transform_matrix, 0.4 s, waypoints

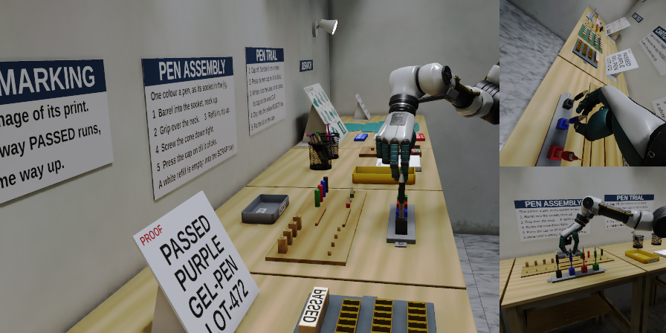R 495 -317 130, 0 -1 -100, 93 37 -1, 15, tips 15 32 124, 24 61 126, 6 62 125, -10 40 66, -22 40 59. Base. Camera 1478 355 394, -62 -76 -20, -77 64 -5
matrix: -0.374 0.927 -0.001 0.495 0.927 0.374 -0.013 -0.317 -0.011 -0.005 -1.000 0.130; gripper: 0.015; thumb: 0.015 0.032 0.124; index: 0.024 0.061 0.126; middle: 0.006 0.062 0.125; ring: -0.010 0.040 0.066; little: -0.022 0.040 0.059
base: 0.000 0.000 0.000

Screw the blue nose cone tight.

matrix: -0.694 0.720 0.002 0.496 0.720 0.694 -0.003 -0.318 -0.003 0.000 -1.000 0.130; little: -0.021 0.040 0.059
